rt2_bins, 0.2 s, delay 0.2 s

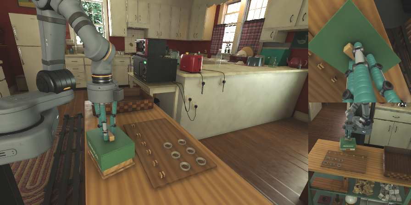R 333 -61 119, 0 0 -100, -98 -22 0, 28. Base. Camera 277 -580 434, 40 85 -35, 91 -42 4

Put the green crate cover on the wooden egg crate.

0 128 128 125 128 128 128 218 128 128 128
